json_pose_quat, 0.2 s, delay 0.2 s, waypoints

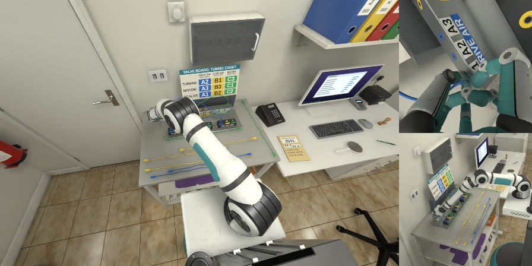R 798 231 943, 64 -34 -68, 23 94 -25, 15, tips 0 -5 145, 26 -8 108, 16 21 108, -8 12 146, 20 7 93. Base. Camera 15 175 1731, 58 -12 -81, -20 -98 0
{"arm": {"position": [0.798, 0.231, 0.943], "rotation": [0.363, 0.061, 0.915, -0.163], "gripper": 0.015, "thumb": [0.000, -0.005, 0.145], "index": [0.026, -0.008, 0.108], "middle": [0.016, 0.021, 0.108], "ring": [-0.008, 0.012, 0.146], "little": [0.020, 0.007, 0.093]}, "base": [0.000, 0.000, 0.000]}

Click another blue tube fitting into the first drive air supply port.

{"arm": {"position": [0.798, 0.229, 0.947], "rotation": [0.365, 0.068, 0.917, -0.147], "gripper": 0.011, "thumb": [0.000, 0.012, 0.132], "index": [0.026, -0.008, 0.109], "middle": [0.016, 0.022, 0.108], "ring": [0.000, -0.001, 0.137], "little": [0.020, 0.007, 0.094]}}
